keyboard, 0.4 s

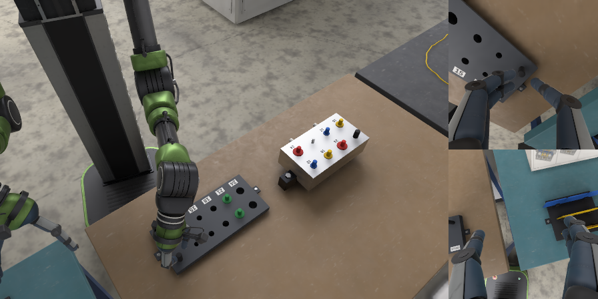R -398 692 254, 20 85 -49, -89 -6 -46, 126, tips 0 -75 146, 12 74 147, -12 74 147. L -122 814 320, 0 100 0, -30 0 -95, 24, tips 0 21 145, 12 -20 146, -12 -20 146. Base. Camera 896, 0 79 62, 100 0 0

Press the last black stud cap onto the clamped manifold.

L> a1 f18 w1 x1 index 0 2 0 middle 0 1 0
